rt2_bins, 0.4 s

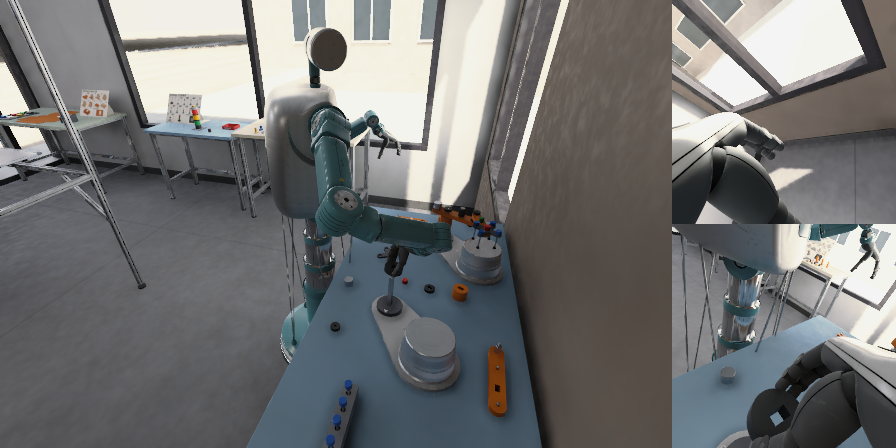R 186 -415 194, -37 7 -92, 17 99 1, 51, tips 15 12 124, 21 77 125, 4 79 125. L 447 386 253, 0 0 -100, -98 -20 0, 96, tips 15 12 123, 21 -106 124, 4 -106 125. Base. Camera -130 -1173 852, 15 84 -53, 98 -19 -3

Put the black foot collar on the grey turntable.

0 127 127 126 127 121 126 159 128 128 128 128 128 128 128 128 128 128 128 128 128 128 128 0 128 128 128 128 128 128 128 128 128 128 128 128
